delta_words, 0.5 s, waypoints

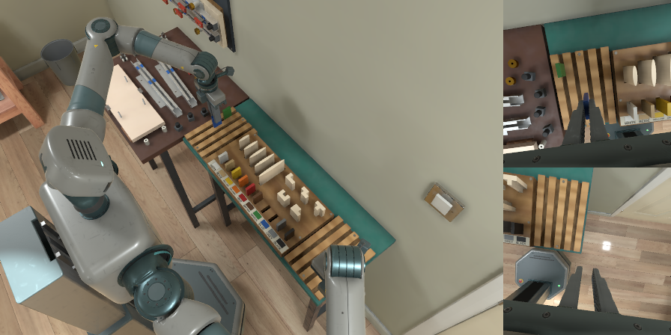R 140 1032 252, 0 100 0, 59 0 -81, 21. L -203 1102 924, 0 100 1, 60 0 -80, 9. Base. Camera 1200, -5 84 53, 100 6 0

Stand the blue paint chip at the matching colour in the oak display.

R right 1 near 1 L right 102 up 26 near 190 tipaway 0 close 9 B500500500
